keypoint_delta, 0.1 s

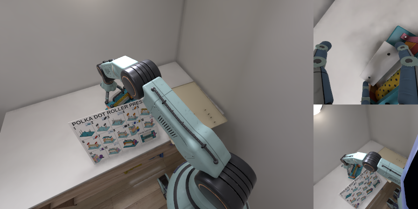R -325 651 564, -24 96 16, 76 29 -58, 142, tips 0 -91 141, 73 40 146, -71 40 148. Base. Head -26 54. Camera 732, 0 81 58, 100 0 0

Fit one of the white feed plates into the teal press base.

R500504500503501497497498503t500500500i497500502m505499502 B500500500
